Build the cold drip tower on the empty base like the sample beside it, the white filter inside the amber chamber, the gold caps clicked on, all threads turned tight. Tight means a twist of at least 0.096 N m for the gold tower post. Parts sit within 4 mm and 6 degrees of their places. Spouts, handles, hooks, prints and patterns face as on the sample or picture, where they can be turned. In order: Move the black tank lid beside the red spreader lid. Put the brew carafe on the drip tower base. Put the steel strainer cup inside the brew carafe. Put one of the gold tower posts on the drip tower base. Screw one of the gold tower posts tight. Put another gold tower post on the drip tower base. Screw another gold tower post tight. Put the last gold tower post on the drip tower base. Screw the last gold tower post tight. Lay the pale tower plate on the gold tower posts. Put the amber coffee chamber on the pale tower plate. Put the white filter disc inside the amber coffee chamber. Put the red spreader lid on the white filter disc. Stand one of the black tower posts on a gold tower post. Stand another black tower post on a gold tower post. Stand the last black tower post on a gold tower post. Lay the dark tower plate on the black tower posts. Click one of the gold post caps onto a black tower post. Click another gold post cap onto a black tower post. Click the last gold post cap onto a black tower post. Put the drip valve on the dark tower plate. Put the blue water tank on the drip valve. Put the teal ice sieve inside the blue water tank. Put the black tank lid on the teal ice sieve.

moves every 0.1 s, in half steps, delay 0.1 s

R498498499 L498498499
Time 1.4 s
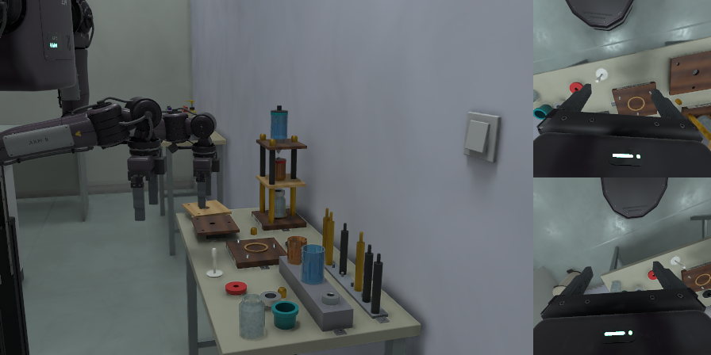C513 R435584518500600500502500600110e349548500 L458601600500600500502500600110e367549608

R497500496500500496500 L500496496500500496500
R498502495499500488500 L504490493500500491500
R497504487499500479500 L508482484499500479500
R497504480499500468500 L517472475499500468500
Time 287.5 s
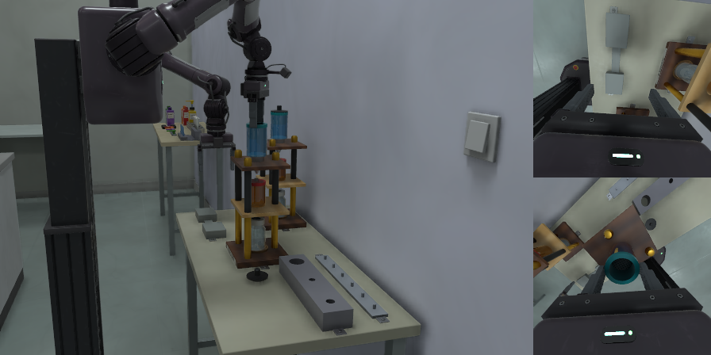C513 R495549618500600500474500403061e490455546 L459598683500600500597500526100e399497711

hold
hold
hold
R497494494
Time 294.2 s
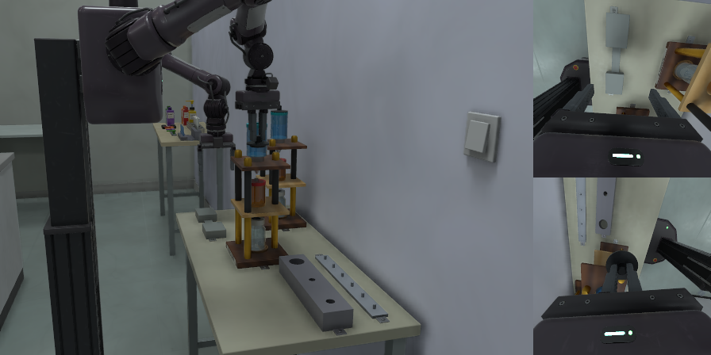C513 R496546588500600500413500450015e493457515 L459598683500600500597500526100e398497711

R497434588e484462581
R495454598e488480594
R495476595e491494594
R496492582e492502584
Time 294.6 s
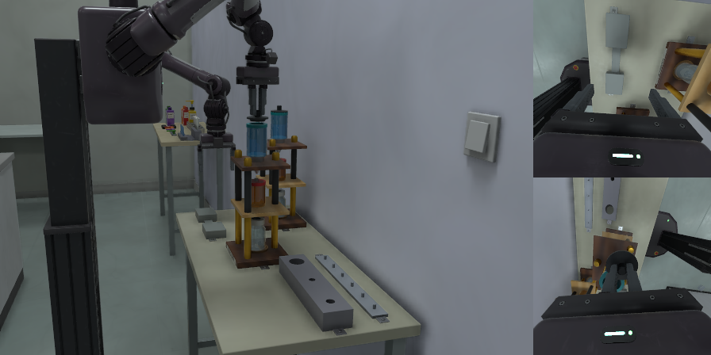C513 R495538607500600499413499450015e490451534 L459598683500600500597500526100e398497711

R497504558
R497510535
R498510517
R499508504
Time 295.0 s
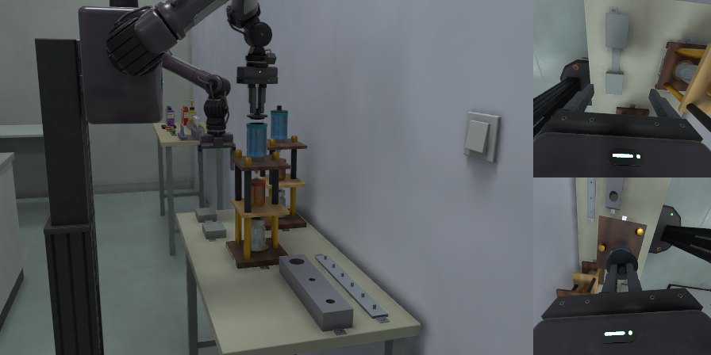C513 R495540617500600500413500450015e489452543 L459598683500600500597500526100e399497711

R499504499
hold
hold
R497500497
R497504497
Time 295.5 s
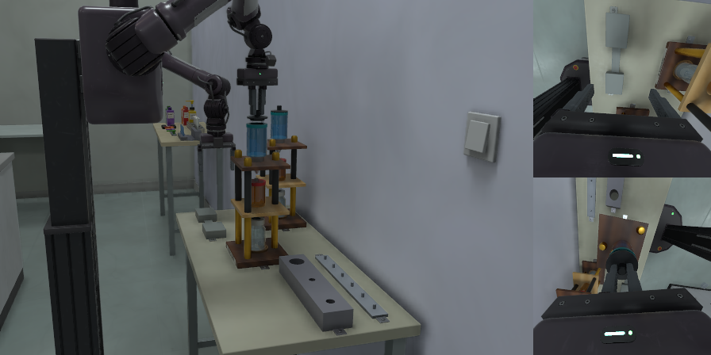C513 R495541617500600500413500450015e489453544 L459598683500600500597500526100e398497711

R497508500
R497512500
R499514499
R497512497
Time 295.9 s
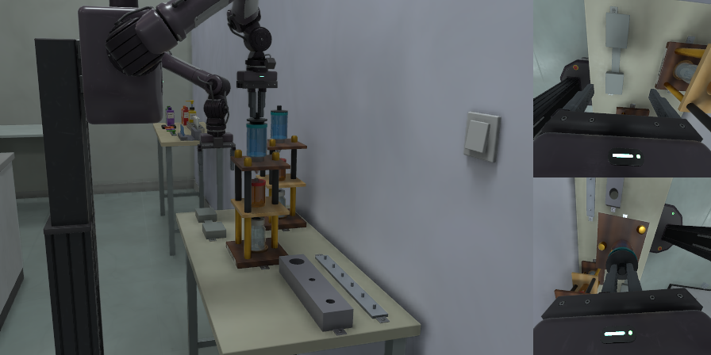C513 R495543618500600500413500450015e490454545 L459598683500600500597500526100e398497711

R498508496
R498504496
R498502496
hold
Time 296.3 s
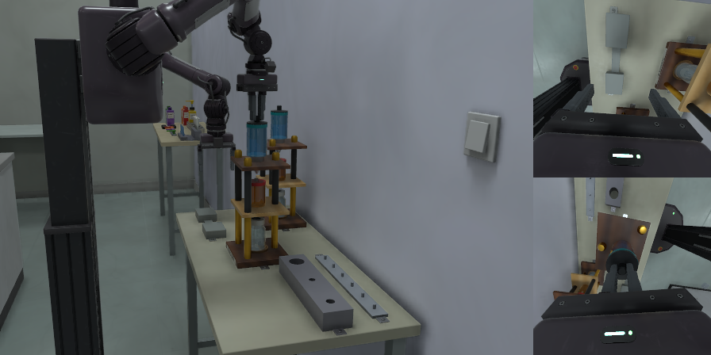C513 R495545618500600500413500450015e490455545 L459598683500600500597500526100e398497711

hold
R497500497500500500516
hold
hold
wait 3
